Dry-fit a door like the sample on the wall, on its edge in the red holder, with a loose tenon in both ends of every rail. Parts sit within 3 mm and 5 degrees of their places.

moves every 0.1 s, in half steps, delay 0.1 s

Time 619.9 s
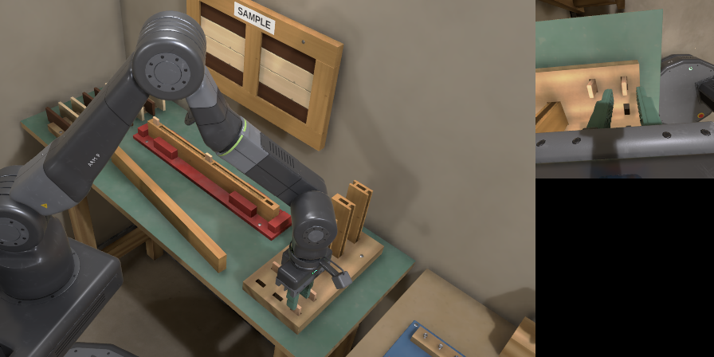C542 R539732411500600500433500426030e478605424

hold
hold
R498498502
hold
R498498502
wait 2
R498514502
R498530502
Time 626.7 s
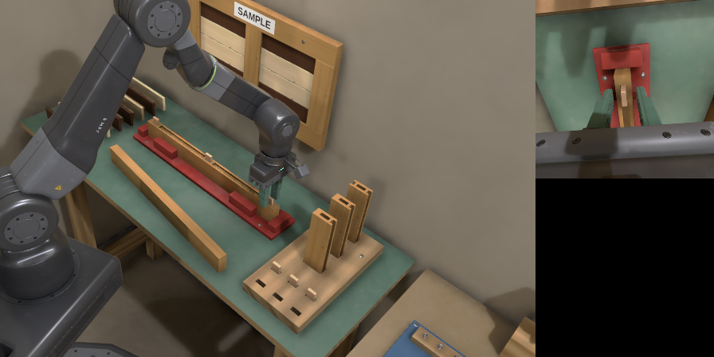C542 R524732482500600500433500426030e465605461

R499444496
R504418488
R512408478
R525408460
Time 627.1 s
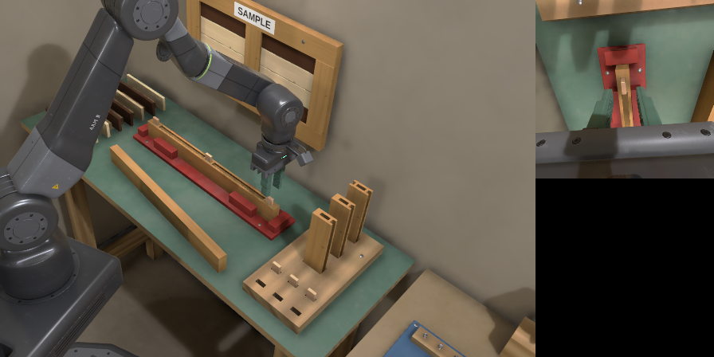C542 R525719480500600500433500426036e461600457

R535418445
R544432432
R549444425
R554456420
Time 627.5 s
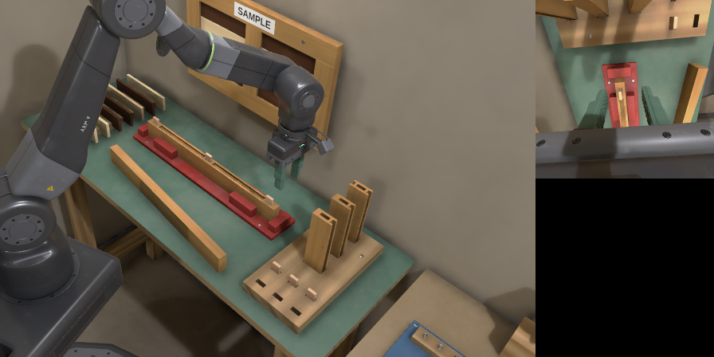C542 R535702466500600500433500426044e459595446

R554464416
R554472416
R552480419
R541500438
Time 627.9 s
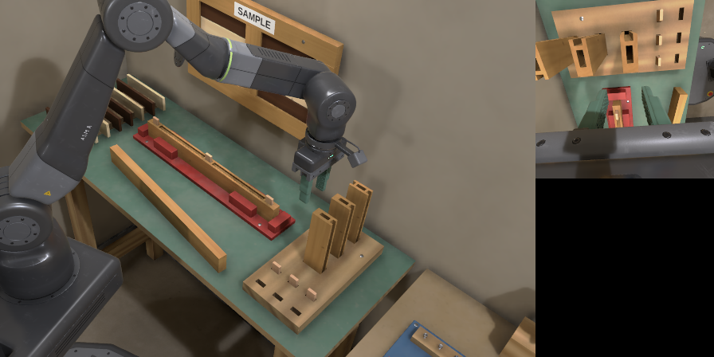C542 R547696448500600501433500426044e464596439

R525514460
R509514481
R501504494
hold
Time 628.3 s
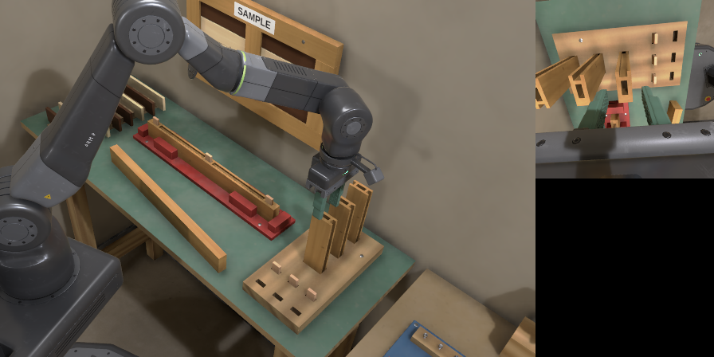C542 R551698443500600500433500426044e468598437

hold
R498518498
R500538498
R500552498
R498554500
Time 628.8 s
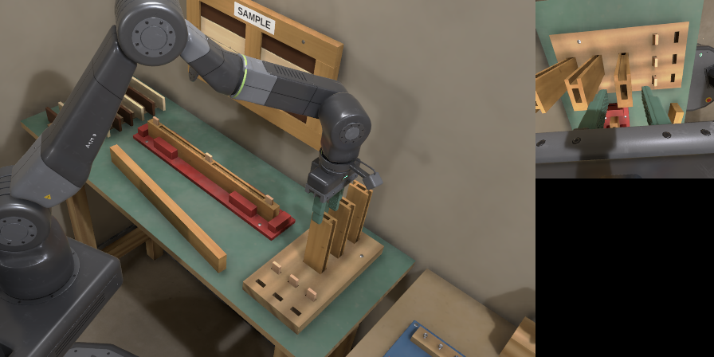C542 R551703442500600500433500426044e471601437

R496548499
R498536500500500498460
R496520499500500500460
R496506499500500500460
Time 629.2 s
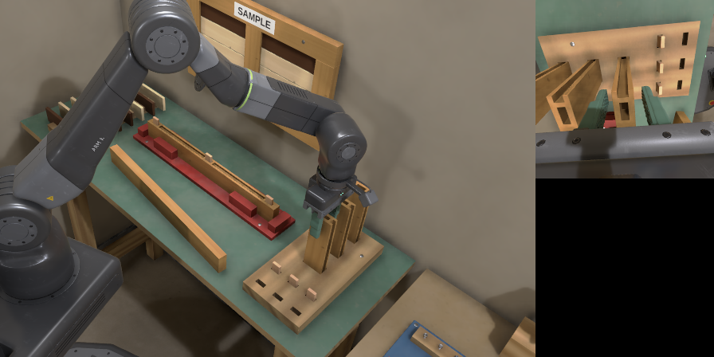C542 R551713442500600500433500426044e474603438

hold
R498498500
R498498500500500500475
hold
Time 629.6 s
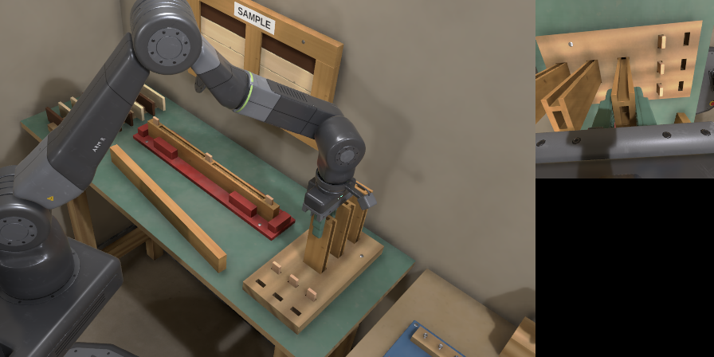C542 R551714442500600500433500426022e474603438

hold
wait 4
R498482500
R498464500
R496448501
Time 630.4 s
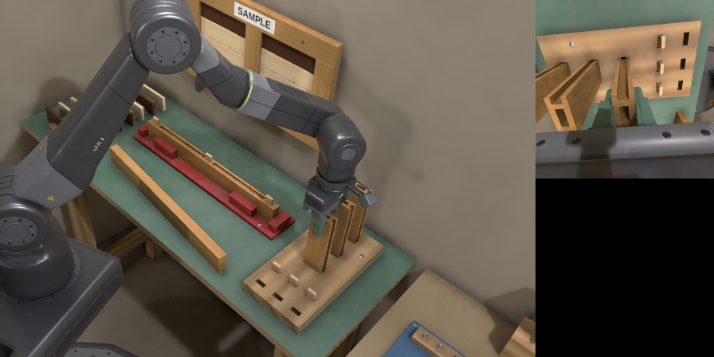C542 R551710442500600500433500426022e472602438

R491438507
R474430524
R454426545
R437440565
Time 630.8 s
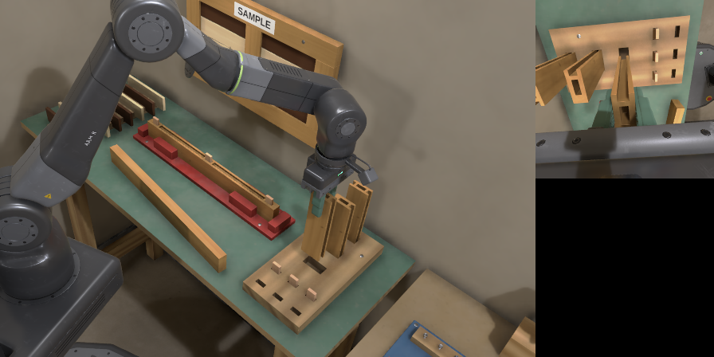C542 R548698446500600500433500426022e467598438

R427458573
R424474579
R422482580
R420488580
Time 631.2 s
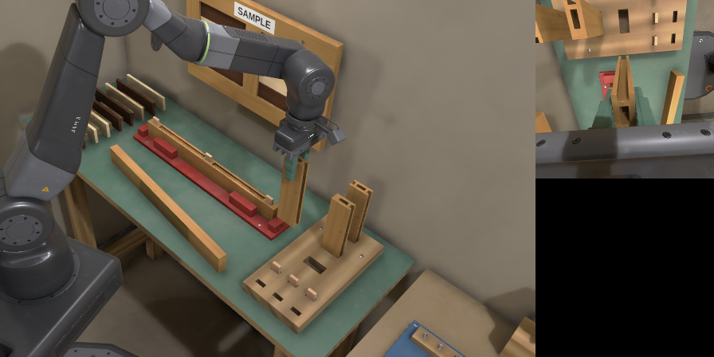C542 R531690464500600500433500426022e451590442

R420490580
R420492580
R420492580
R420490580
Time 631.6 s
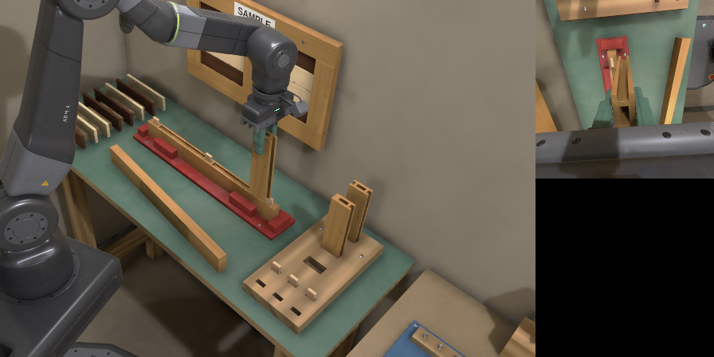C542 R514689482500600500433500426022e440586446

R422490580
R420492580
R420492580
R420490580
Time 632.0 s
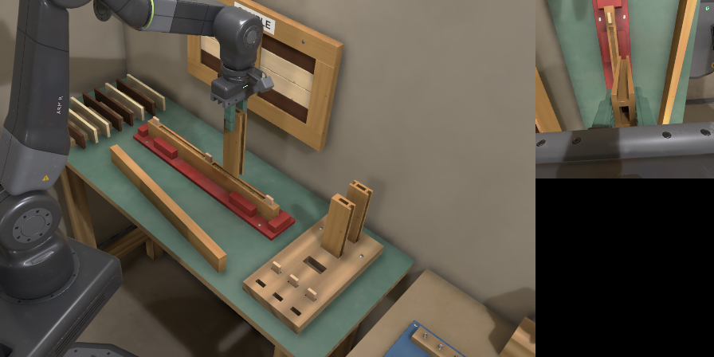C542 R497687499500600500433500426022e432585450

R422490580
R422490580
R422492580
R422492580
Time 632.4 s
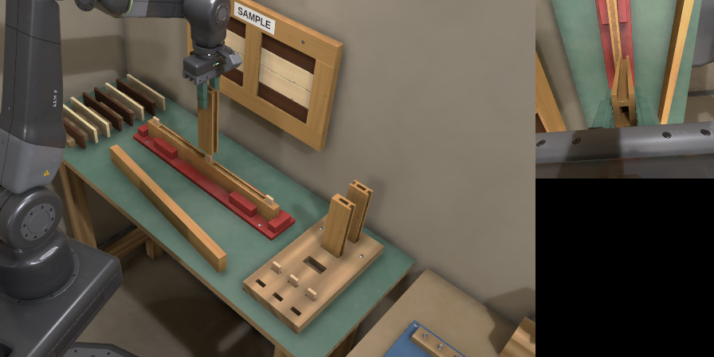C542 R481685517500600500433500426022e426585455

R422492580
R422492580
R422492578
R422496578
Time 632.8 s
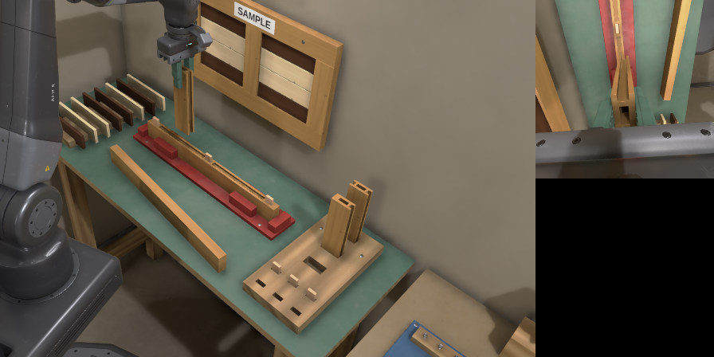C542 R464684534500600500433500426022e421587462

R422500578
R424512577
R432524570
R451534549
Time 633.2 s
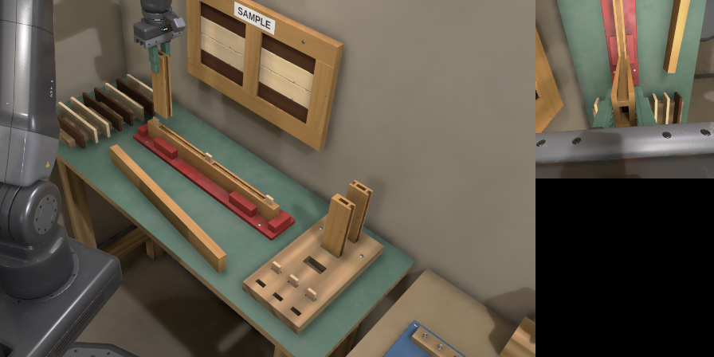C542 R448687551500600500433500426022e416591472

R473536526
R491524507
R498508500
hold
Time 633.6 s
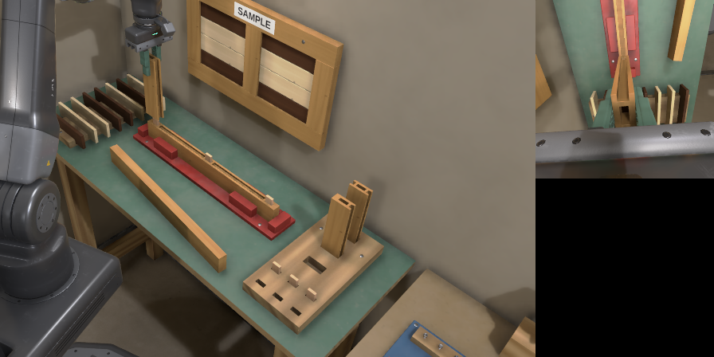C542 R445692555500600500433500426022e415594476

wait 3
R503498496
hold
R503498496
hold
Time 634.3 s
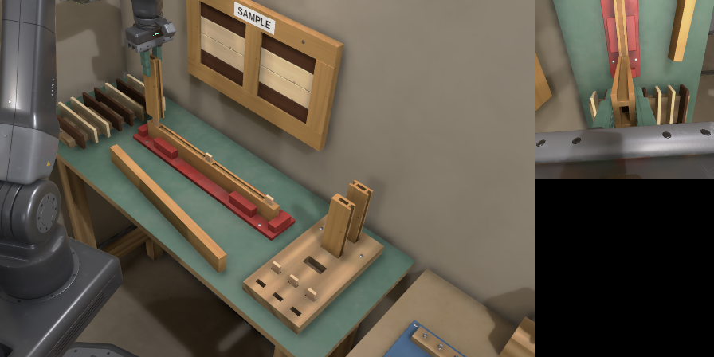C542 R445692554500600500433500426022e416594476

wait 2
R500504498
R498508498
R498512498
R500512498
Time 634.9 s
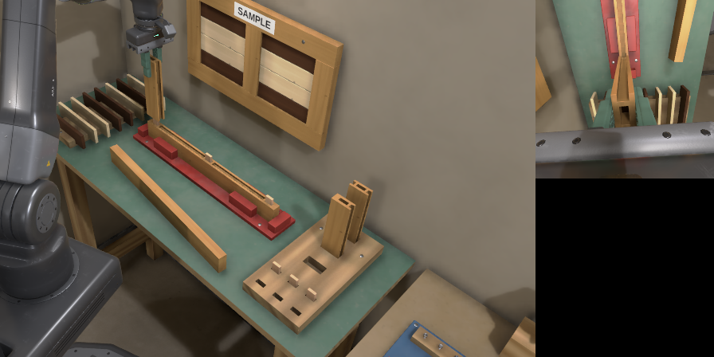C542 R445694554500600500433500426022e416594477

R500518498
R500522498
R498520498
R500514498
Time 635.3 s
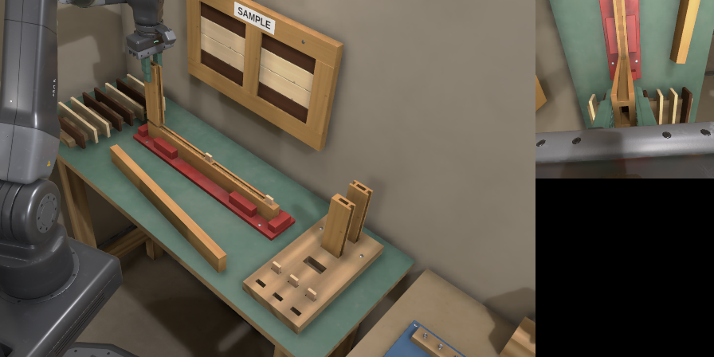C542 R445698554500600500433500426022e416595478

hold
hold
R500504498500500500522
hold
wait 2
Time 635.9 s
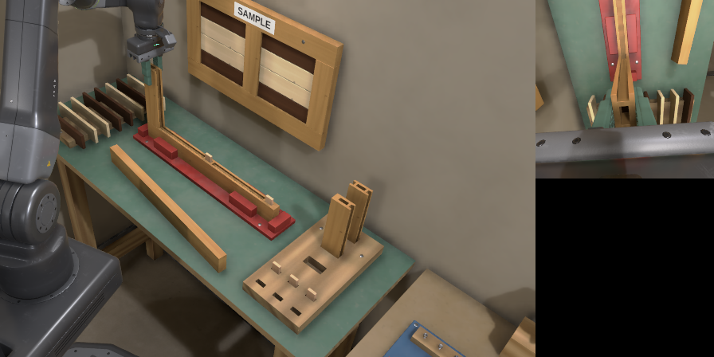C542 R445699554500600500433500426022e416595479

hold
hold
hold
hold
R500472498
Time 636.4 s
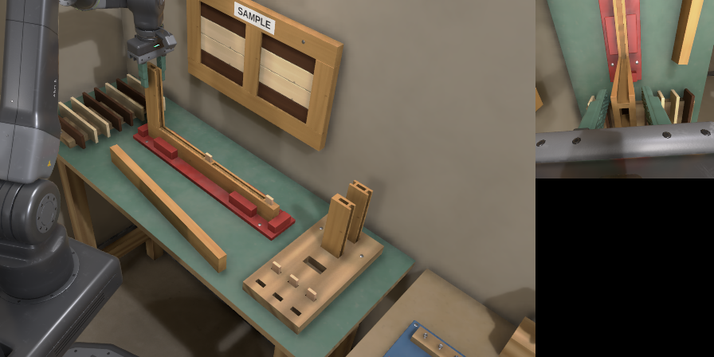C542 R445700554500600500433500426044e416596479

R501444496
R507418485
R513414468
R530432440
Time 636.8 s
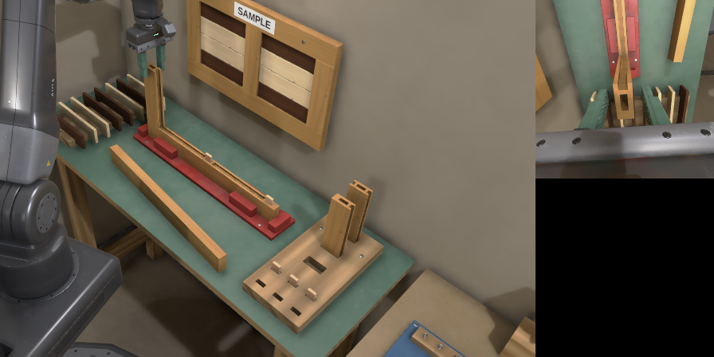C542 R446690553500600500433500426044e416593474

R546462416
R556486404
R561498403
R564504407
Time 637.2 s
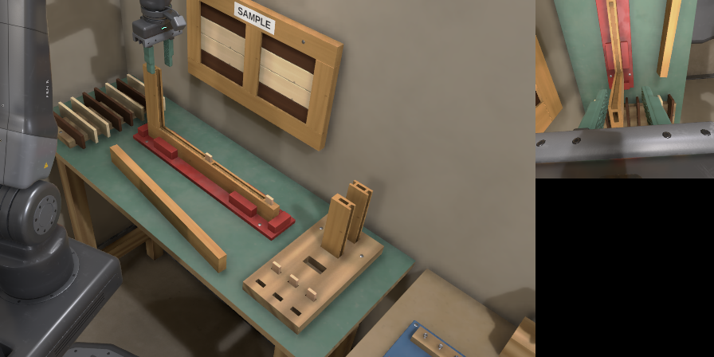C542 R456680535499600501433500426044e418585458

R568506410
R571508412
R573510415
R577508417
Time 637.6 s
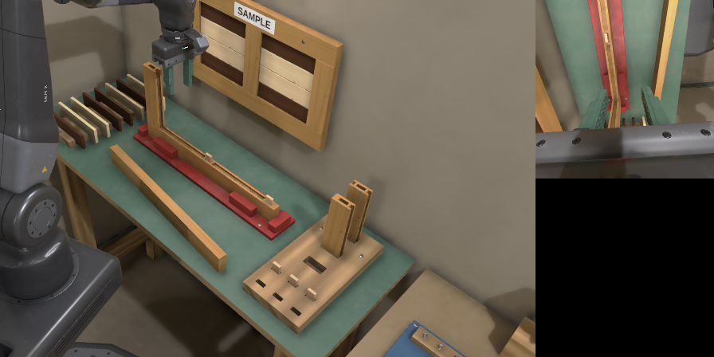C542 R471682516499600501433500426044e421583449

R580508422
R585510427
R587510429498500498500
R590510434
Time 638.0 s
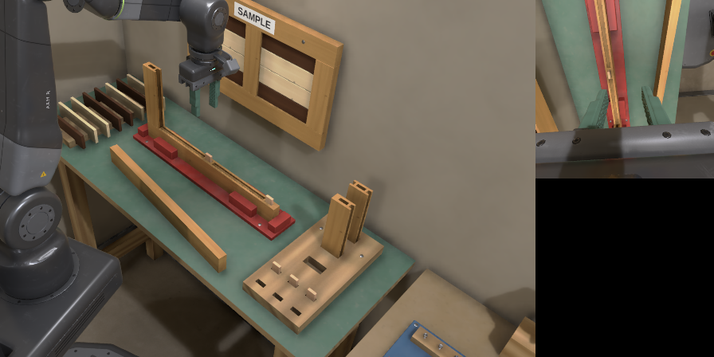C542 R488684500499600501433500426044e427583446

R591508438
R595508443
R596508445
R598510449
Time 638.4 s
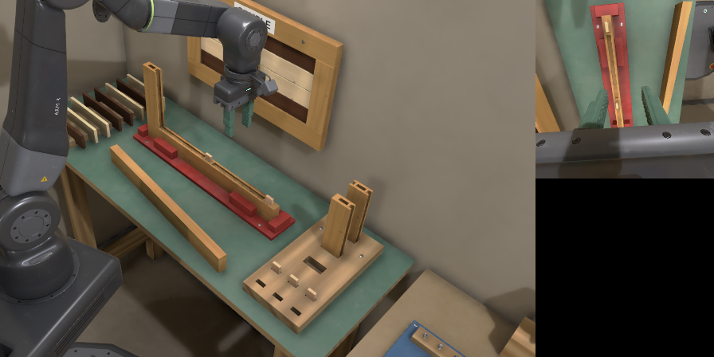C542 R508686487500600500433500426044e438586447

R599510452
R603508456
R602508460
R603508464
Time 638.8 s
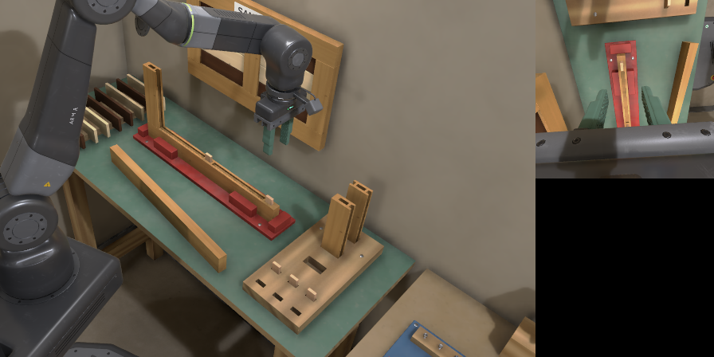C542 R530689477500600500433500426044e453592448

R605508467
R604510471
R604514473
R603518477
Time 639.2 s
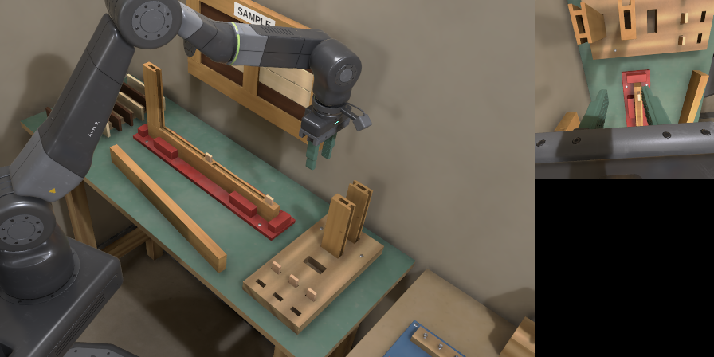C542 R553691470499600500433500426044e471604449

R597524479
R571530487
R542530491
R517516497
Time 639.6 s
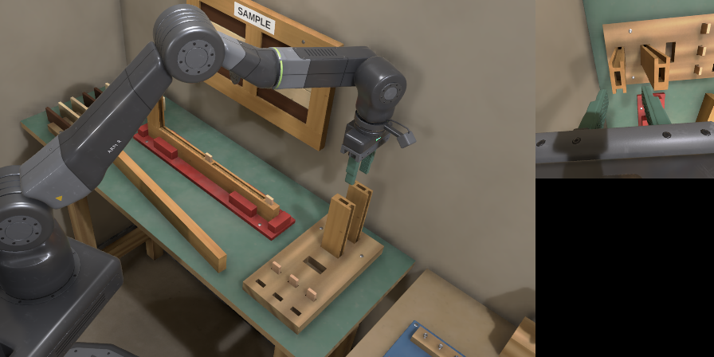C542 R572697467499600500433499426044e484617450

hold
hold
hold
hold
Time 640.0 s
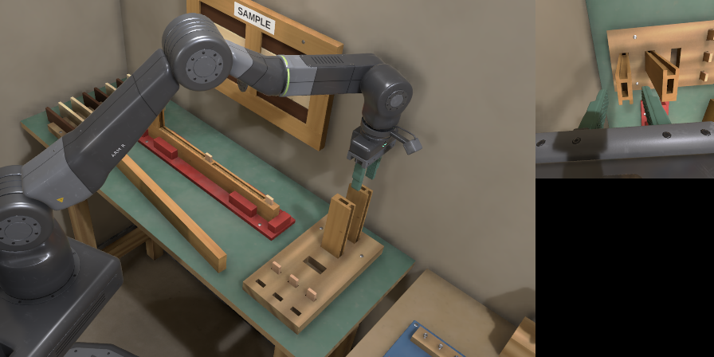C542 R573698466500600500433500426044e484617450

hold
hold
R496496501
hold
R496498499
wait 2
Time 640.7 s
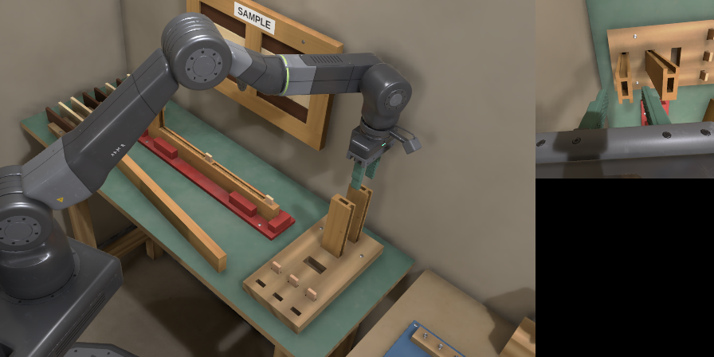C542 R573698466500600500433500426044e484617450

R496518497
R496538497
R498550498
R498550500
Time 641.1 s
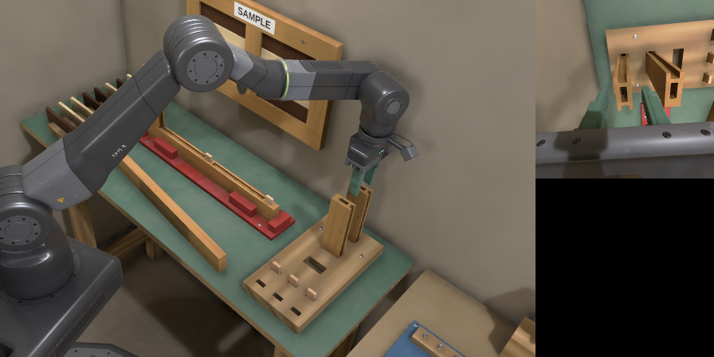C542 R573705466500600500433500426044e486619450

R496546499
R496538499500500500460
R498520498500500500460
R498506498500500500460
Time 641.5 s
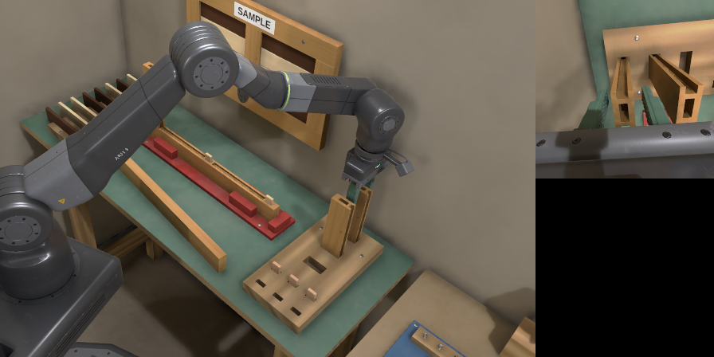C542 R573714466500600500433500426044e487622451

hold
R496498499500500500469
hold
hold
hold
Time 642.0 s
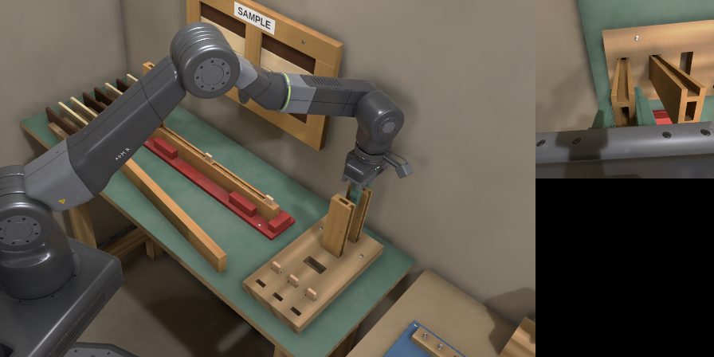C542 R573714466500600500433500426022e487622451

hold
R498482500
R498464500
R496448499
R496436499
R494416499
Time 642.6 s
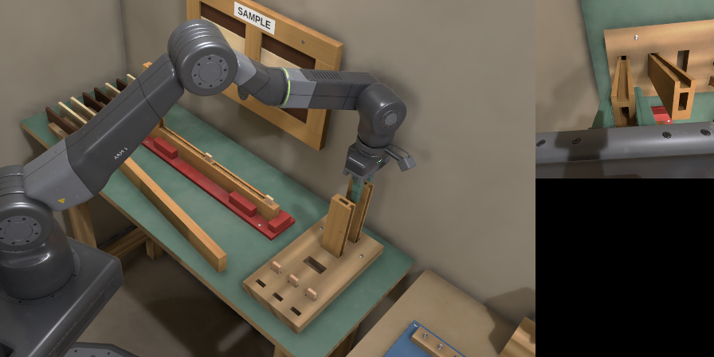C542 R573706466500600500433500426022e485619450

R492398499
R486388500
R479390503
R469392505
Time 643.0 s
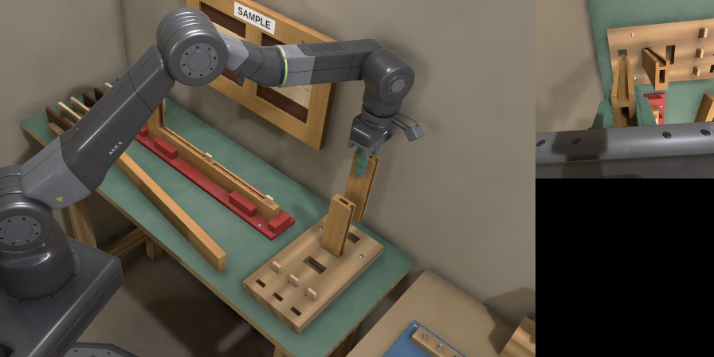C542 R571685466500600500433500426022e480612449

R459396505
R442406509
R427420512
R410444518
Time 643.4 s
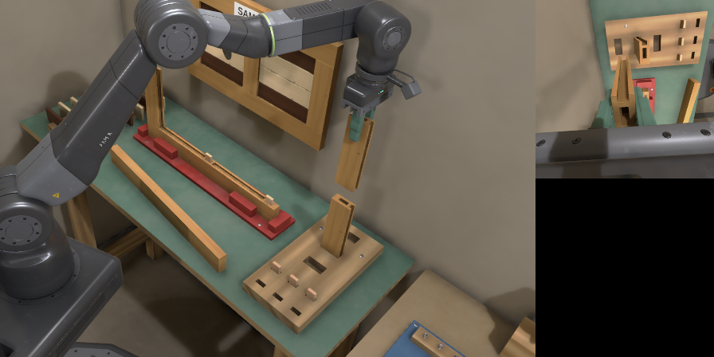C542 R561664468500600500433500426022e469602447

R399470524
R394498529
R395516533
R398526538
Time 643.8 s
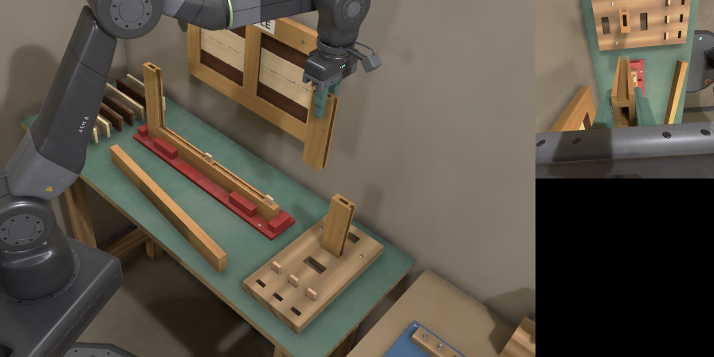C542 R540660474500600500433500426022e451590445

R402528543
R403530547
R406530551
R409530558
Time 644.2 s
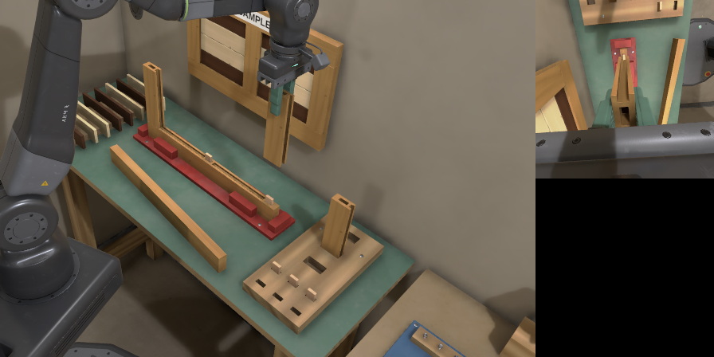C542 R520667484500600500433500426022e438585445

R413530563
R414532565
R420532568
R425536573
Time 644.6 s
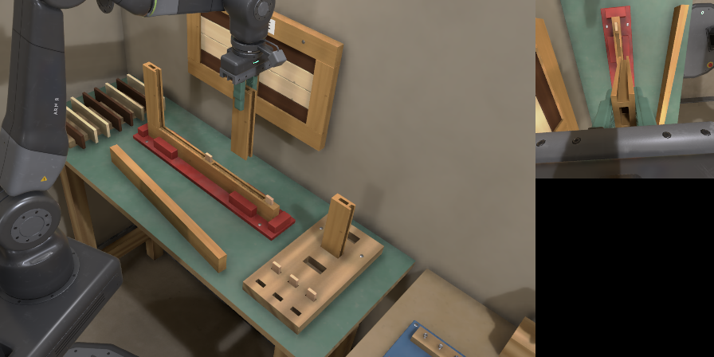C542 R502674497500600499433499426022e431584447

R431542574
R440550571
R449556565
R466554545
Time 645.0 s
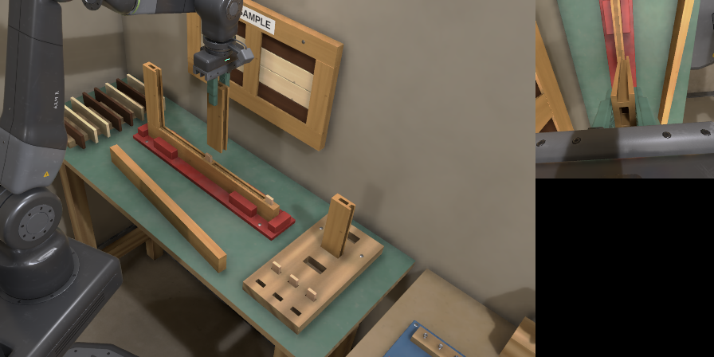C542 R488684513500600499433499426022e429586456

R482544523
R493524507
hold
R498498498
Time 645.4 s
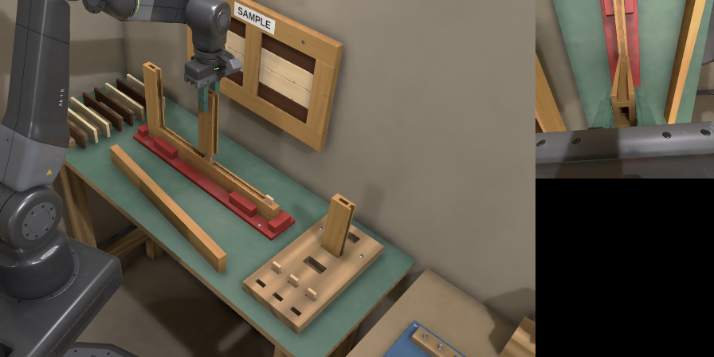C542 R485692518500600500433500426022e430588459

hold
hold
hold
R500500498
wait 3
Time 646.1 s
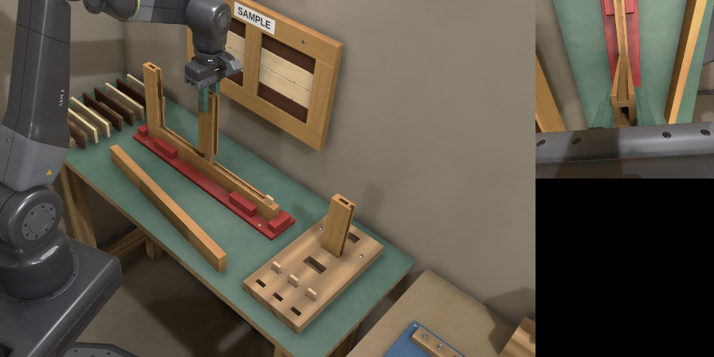C542 R485693518500600500433499426022e430588460

R499502496
R501508496
R501510496
R500512498
R498516498
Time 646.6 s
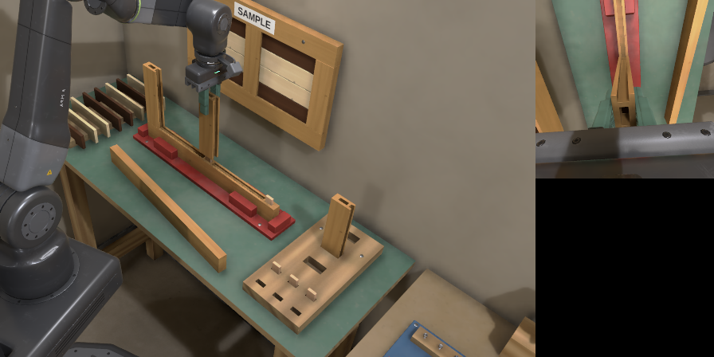C542 R485695518500600500433500426022e431588460

R498522498
R498520498
R498516498
hold
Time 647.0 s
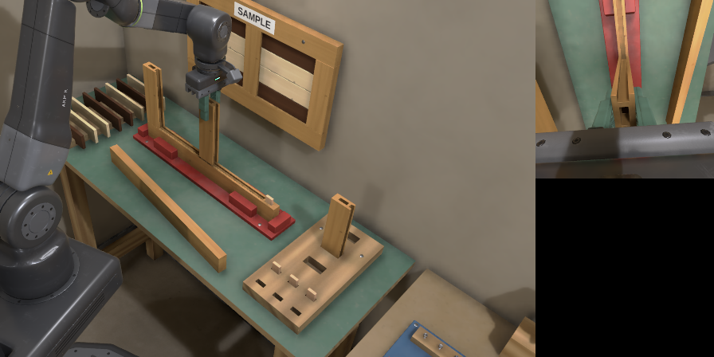C542 R485699518500600500433499426022e432589462

hold
hold
R498502498500500500522
hold
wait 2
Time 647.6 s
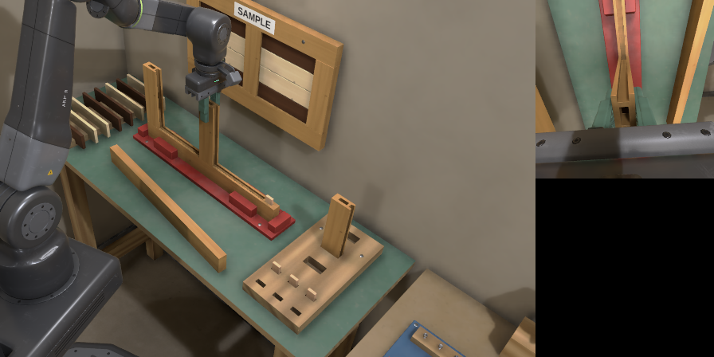C542 R485699518500600500433500426022e432589462

hold
hold
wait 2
R498472500
R500444498
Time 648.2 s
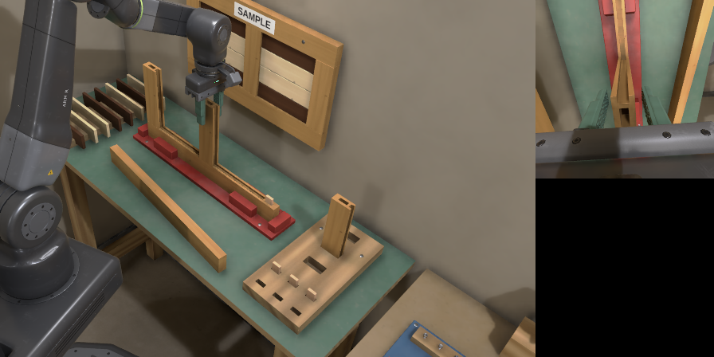C542 R485700518500600500433499426044e431589462

R510420489
R524416478
R550436458
R571468441
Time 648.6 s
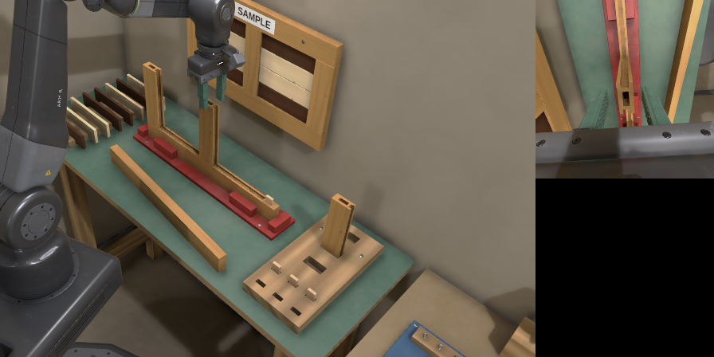C542 R489683515500600500433500426044e430586454

R582492431
R583504429
R583510429
R583512429
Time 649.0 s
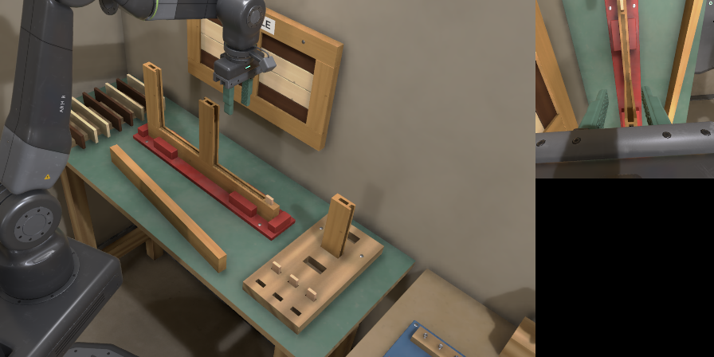C542 R506682500499600500433500426044e438587451

R583514429
R582516431
R582514431
R580514430
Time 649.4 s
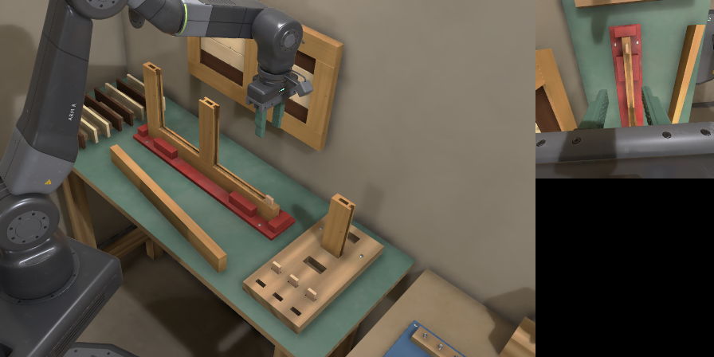C542 R525685485499600500433500426044e449591450

R581514428
R580514430
R580516430
R580518430
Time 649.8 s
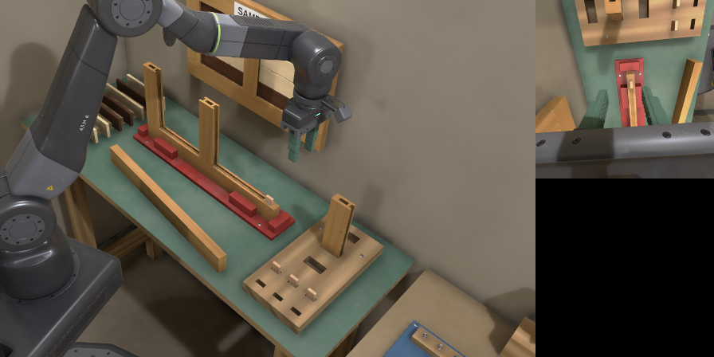C542 R543689470499600500433499426044e462597447

R578524432
R573530437
R554534454
R531532471
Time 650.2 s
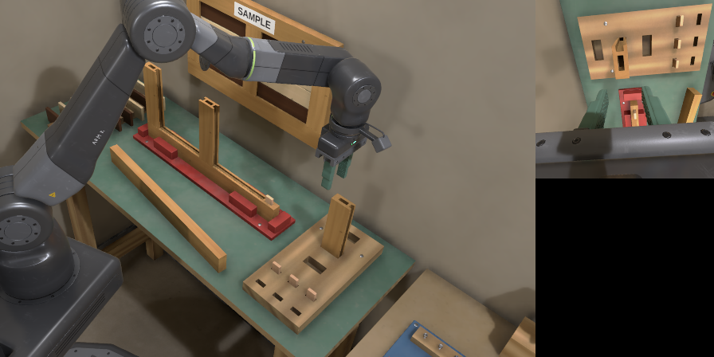C542 R558694458499600500433499426044e472603444

R510518487
R501504496
hold
hold
